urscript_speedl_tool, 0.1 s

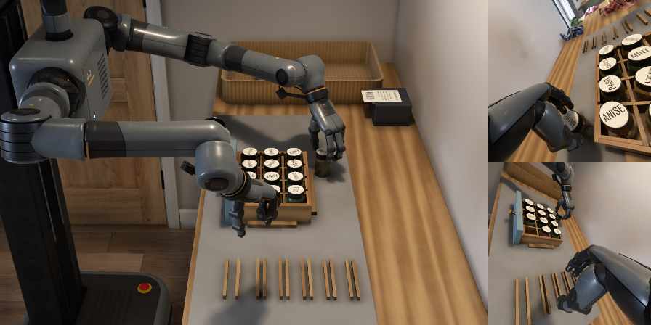R 3 852 1077, 1 100 -1, 72 0 69, 48, tips 17 14 124, 26 79 124, 6 79 125, -13 40 67. L 196 951 1505, 0 100 0, -54 0 84, 51, tips 17 -13 124, 27 -80 125, 6 -81 125, -13 -40 67. Camera 1034, -1 55 84, 100 2 0

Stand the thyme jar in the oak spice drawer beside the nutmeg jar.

speedl(in_tool([0.000, 0.000, 0.000, 0.00, 0.00, 0.00]), a=5) # right
rq_move(126) # right
set_thumb([0.000, 0.000, 0.000]) # right
set_index([0.000, 0.000, 0.000]) # right
set_middle([0.000, 0.000, 0.000]) # right
set_ring([0.000, 0.000, 0.000]) # right
speedl(in_tool([0.000, 0.000, 0.000, 0.00, 0.00, 0.00]), a=5) # left
rq_move(125) # left
set_thumb([0.000, -0.027, 0.000]) # left
set_index([0.000, 0.026, 0.000]) # left
set_middle([0.000, 0.026, 0.000]) # left
set_ring([0.000, 0.000, 0.000]) # left
